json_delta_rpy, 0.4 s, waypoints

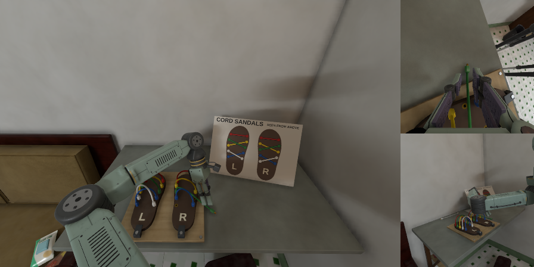R 615 1 59, -39 -28 -87, -91 27 32, 23. Base. Camera 245 6 611, 84 6 -54, 7 -100 0

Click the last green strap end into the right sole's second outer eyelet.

{"arm": {"position": {"x": -15.0, "y": -20.1, "z": -31.7}, "rotation": {"roll": -1.2, "pitch": 0.6, "yaw": 0.0}}, "base": {"forward": -0.2, "left": 0.0, "turn_left": 0.0}}
